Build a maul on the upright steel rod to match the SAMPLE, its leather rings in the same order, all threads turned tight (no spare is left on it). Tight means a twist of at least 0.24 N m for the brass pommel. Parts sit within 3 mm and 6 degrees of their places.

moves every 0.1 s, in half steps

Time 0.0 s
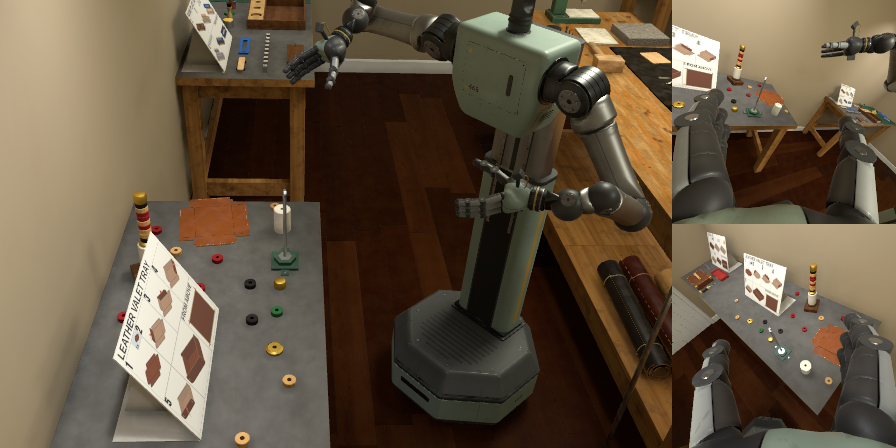C536 R492701697446550432427512567126t500425645i523574647m500574647r477574647e535694813 L593726607410507542538466586126t500576645i523426647m500426647r477426647e707754621

R502498502 L502498502
Ri500503499r500503499
Ri500511495r500511495
Ri500517491r500517491
Ri500521487r500521487
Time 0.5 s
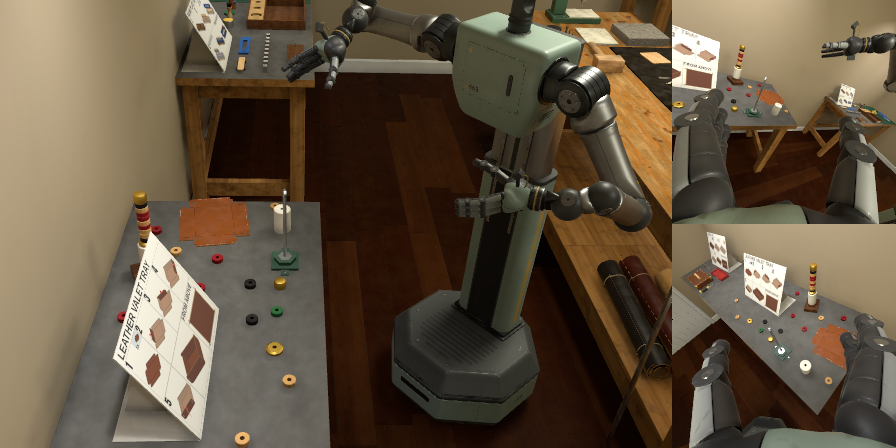C536 R492701697446550432427512567126t500425645i523586641m500574647r477586641e535694813 L593726607410507542538466586126t500576645i523426647m500426647r477426647e707754621

Ri500516489r500516489
Ri500511492r500511492 L502500500
Ri500507495r500507495
hold
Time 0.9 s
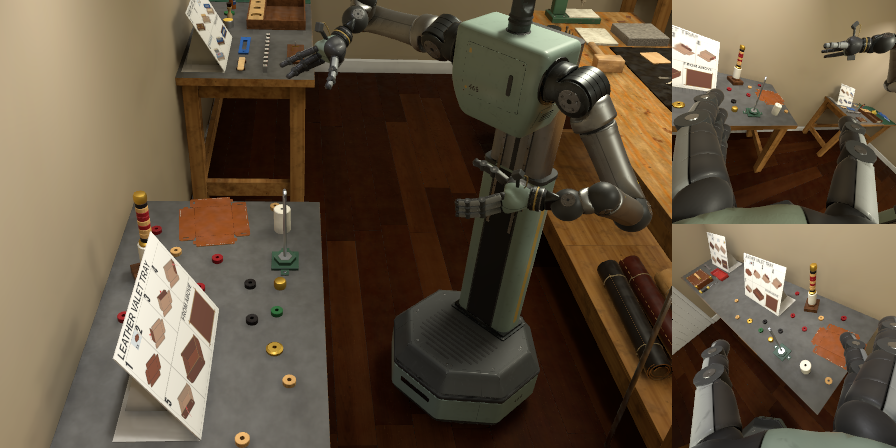C536 R492700697446550432427512567126t500424645i523601630m500574647r477601630e535694813 L593726607410507542538466586126t500576645i523426647m500426647r477426647e707754621

Ri500502498r500502498
R504498500485514481500t500504500m500496500
R504498500460536450500t500507500m500493500
R502498500445550432500t500510500m500490500
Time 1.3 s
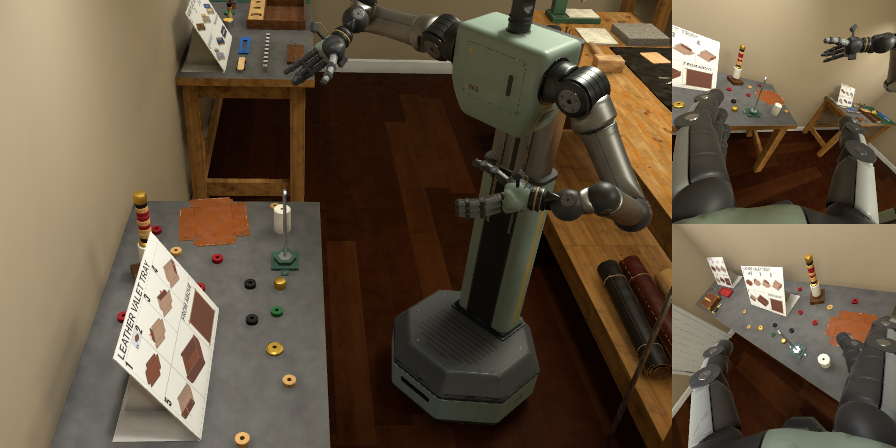C536 R492700697447550432446542573121t500430645i523598633m500568647r477598633e535694813 L593726607410507542538466586126t500576645i523426647m500426647r477426647e707754621

R502498502443554428500t500511500m500490500
R502498502441556426500t500509500m500490500
R502498502441556424500t500508499m500490499
R502500502441554424500t500506499m500489499
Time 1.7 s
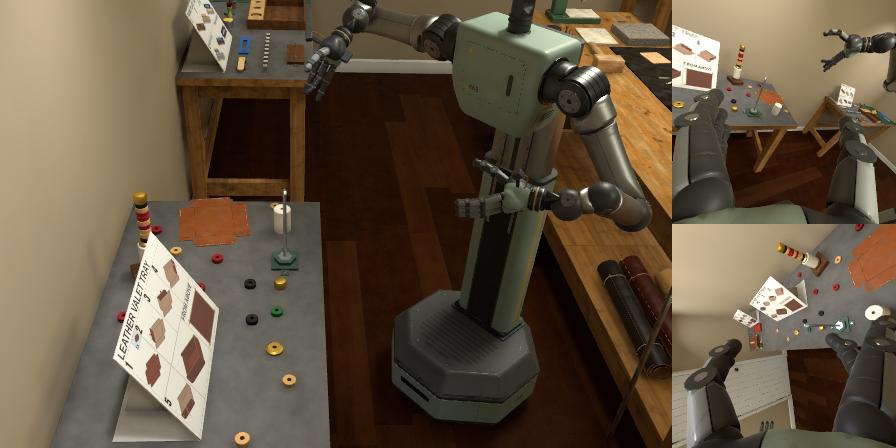C536 R492700697446550432512584553097t500440645i523598633m500555647r477598633e535694812 L593726607410507542538466586126t500576645i523426647m500426647r477426647e707754621

R502500500441552426500t500506500m500489500e504496502
R502506500454542442500t500507500m500495500
R500520500473526465500t500508500m500495500
R496534498483518479500t500509500
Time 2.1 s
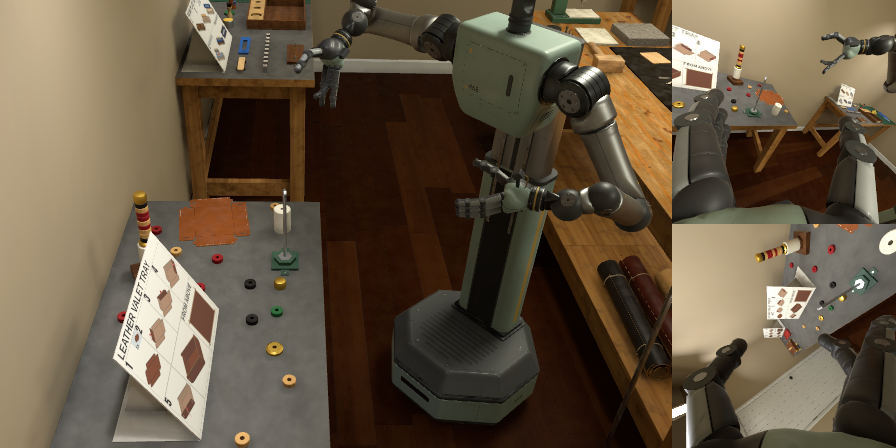C536 R491704697446550432554582518082t500447645i523598633m500547646r477598633e536695813 L593726607410507542538466586126t500576645i523426647m500426647r477426647e707754621

R492548496483516479500t500499500m500495500
R490554494481518475500t500508500i500502498m500481498r500502498
R490556496481518475500t500500499i500505496m500499500r500505496
R492558496481518475500t500503499
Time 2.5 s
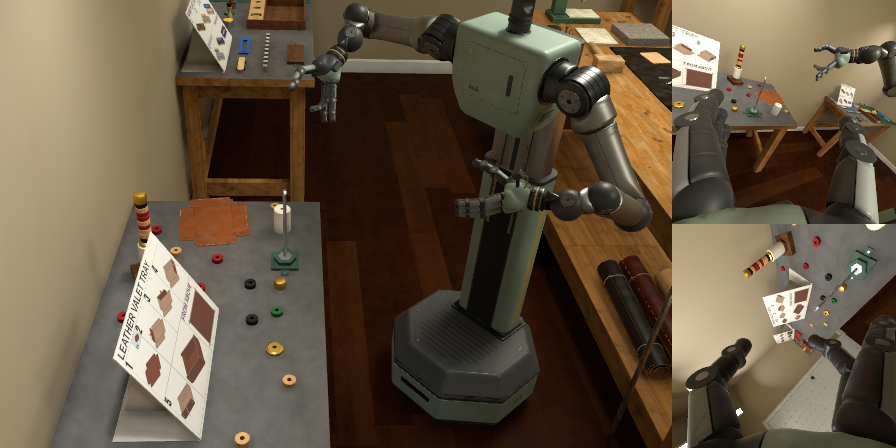C536 R489716696447551432570572499069t500451645i523598633m500538646r477598633e538701814 L593726607410507542538466586126t500576645i523426647m500426647r477426647e707754621

R492558496481520473500t500502500i500504496m500509501r500504496
R490558494483520473500i500503497r500503497
R490560494485520475500i500503497r500503497
R490562494485520473500t500501500
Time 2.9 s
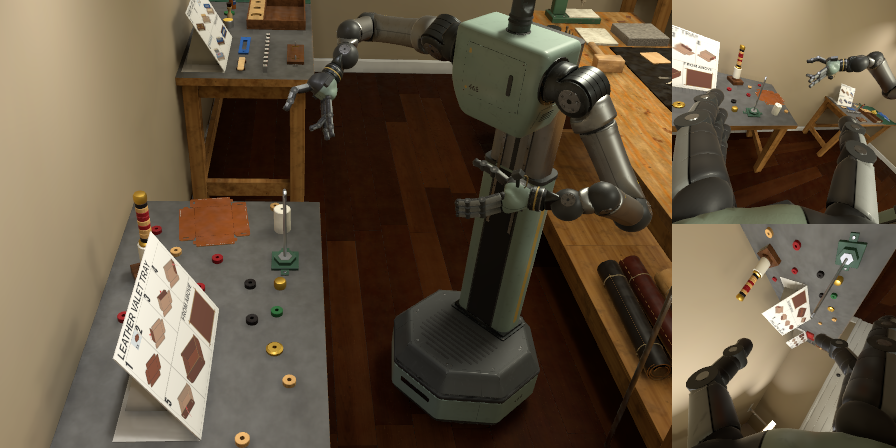C536 R486730694447553434581555479074t500453645i523599632m500544647r477599632e540704815 L593726607410507542538466586126t500576645i523426647m500426647r477426647e707754621

R490562494485520473500e496492498
R490566494487522472500e488482496
R490564494487522472500i500504496r500504496e482474491
R490566494489522472500
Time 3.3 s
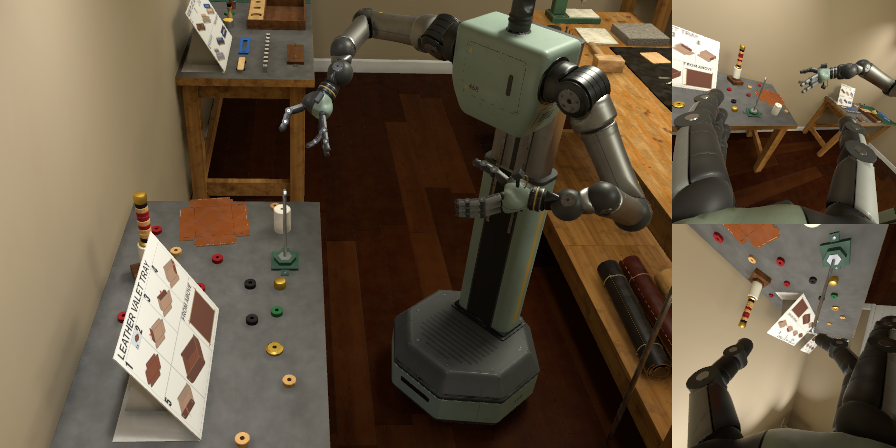C536 R483744693448558437585533460073t500453645i523600631m500544647r477600631e537700814 L593726607410507542538466586126t500576645i523426647m500426647r477426647e707754621

R490568492491522472500
R488570492495524472500
R486572493497526472500e431390433
R486572493499524472500
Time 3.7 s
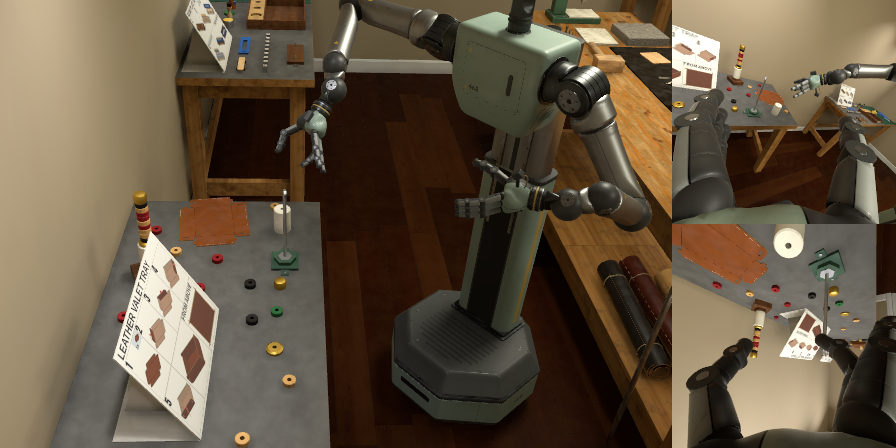C536 R480761692450567445581513443073t500453645i523600631m500544647r477600631e526682804 L593726607410507542538466586126t500576645i523426647m500426647r477426647e707754621

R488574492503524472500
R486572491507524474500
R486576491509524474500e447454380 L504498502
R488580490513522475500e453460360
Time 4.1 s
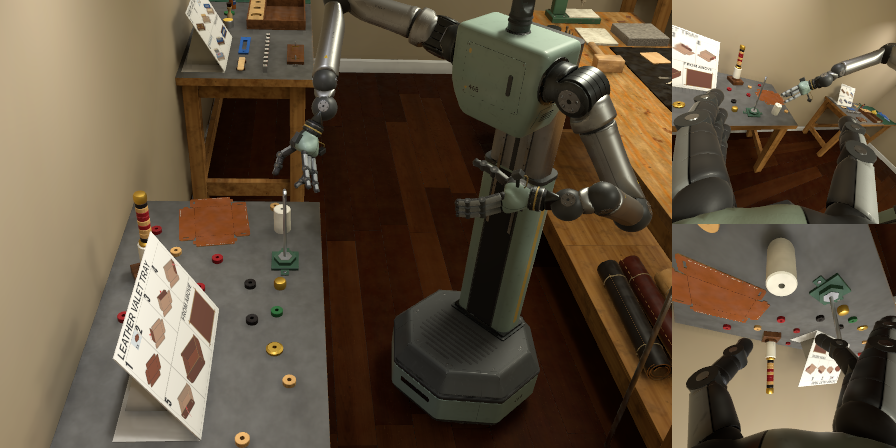C536 R476779690456579457571501429073t500453645i523600631m500544647r477600631e513669781 L593726607410507542538466586126t500576645i523426647m500426647r477426647e707754621

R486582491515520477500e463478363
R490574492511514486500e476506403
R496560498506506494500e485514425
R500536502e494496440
